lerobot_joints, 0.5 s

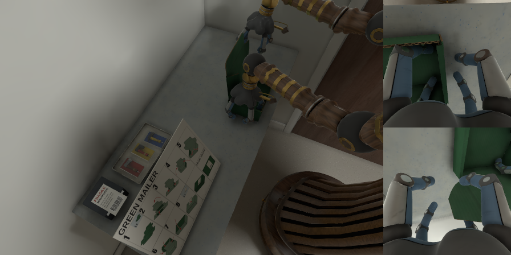R joints 3 28 -1 64 16 -88 -64, 763 -193 135, 7 26 -96, 46 85 26, 87, tips 0 -53 179, 54 0 178, 0 54 179, -54 0 179. L joints -55 19 47 70 -21 -87 -17, 592 63 28, -4 13 -99, -87 48 10, 81, tips 0 39 179, 62 5 180, -4 -62 179, -38 0 178. Torso joints 655. Base. Camera 274 614 972, 40 -31 -86, -70 -71 -7
{"right_j1.pos": 2.7, "right_j2.pos": 28.0, "right_j3.pos": -1.1, "right_j4.pos": 64.0, "right_j5.pos": 15.7, "right_j6.pos": -88.5, "right_j7.pos": -64.0, "right_grip.pos": 45, "right_thumb_x.pos": 0.0, "right_thumb_y.pos": -53.4, "right_thumb_z.pos": 178.8, "right_index_x.pos": 53.7, "right_index_y.pos": 0.0, "right_index_z.pos": 178.5, "right_middle_x.pos": -0.1, "right_middle_y.pos": 53.5, "right_middle_z.pos": 178.6, "right_ring_x.pos": -53.6, "right_ring_y.pos": 0.3, "right_ring_z.pos": 179.0, "left_j1.pos": -55.0, "left_j2.pos": 19.0, "left_j3.pos": 46.8, "left_j4.pos": 69.7, "left_j5.pos": -20.9, "left_j6.pos": -86.8, "left_j7.pos": -17.4, "left_grip.pos": 42, "left_thumb_x.pos": 0.0, "left_thumb_y.pos": 38.6, "left_thumb_z.pos": 178.6, "left_index_x.pos": 62.4, "left_index_y.pos": 5.5, "left_index_z.pos": 179.5, "left_middle_x.pos": -4.1, "left_middle_y.pos": -62.1, "left_middle_z.pos": 179.2, "left_ring_x.pos": -38.3, "left_ring_y.pos": -0.2, "left_ring_z.pos": 178.5, "t1.pos": 654.6, "forward.pos": 0.0, "left.pos": 0.0, "turn_left.pos": 0.0}

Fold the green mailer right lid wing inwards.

{"right_j1.pos": 3.3, "right_j2.pos": 25.6, "right_j3.pos": -0.7, "right_j4.pos": 67.8, "right_j5.pos": 16.1, "right_j6.pos": -90.4, "right_j7.pos": -63.8, "right_grip.pos": 44, "right_thumb_x.pos": 0.0, "right_thumb_y.pos": -53.2, "right_thumb_z.pos": 178.8, "right_index_x.pos": 53.9, "right_index_y.pos": -0.1, "right_index_z.pos": 178.4, "right_middle_x.pos": -0.1, "right_middle_y.pos": 53.8, "right_middle_z.pos": 178.7, "right_ring_x.pos": -54.4, "right_ring_y.pos": -0.1, "right_ring_z.pos": 178.6, "left_j1.pos": -53.4, "left_j2.pos": 20.0, "left_j3.pos": 46.4, "left_j4.pos": 65.0, "left_j5.pos": -22.2, "left_j6.pos": -83.3, "left_j7.pos": -16.8, "left_grip.pos": 31, "left_thumb_x.pos": 0.0, "left_thumb_y.pos": 38.7, "left_thumb_z.pos": 178.6, "left_index_x.pos": 50.3, "left_index_y.pos": -1.9, "left_index_z.pos": 179.9, "left_middle_x.pos": 1.4, "left_middle_y.pos": -50.7, "left_middle_z.pos": 178.8, "left_ring_x.pos": -38.0, "left_ring_y.pos": 0.0, "left_ring_z.pos": 178.5, "t1.pos": 653.3, "forward.pos": 0.1, "left.pos": -0.1, "turn_left.pos": 0.0}
